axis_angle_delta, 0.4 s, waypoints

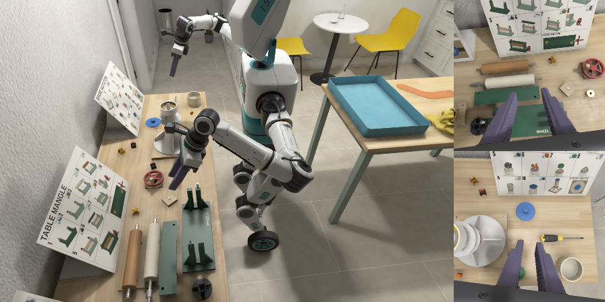R 483 -238 1102, 33 -4 -94, -9 -100 1, 21. L 414 482 1096, 47 6 -88, 12 -99 0, 44. Base. Camera 269 1071 1791, -4 -72 -69, -100 5 1

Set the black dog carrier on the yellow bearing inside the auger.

right position: -0.4 -6.2 0.7; rotation: 0.01 -0.90 -0.44 7.0
left position: -3.8 10.6 -0.8; rotation: 0.38 -0.92 -0.01 1.3
base: 0.0 0.0 0.0
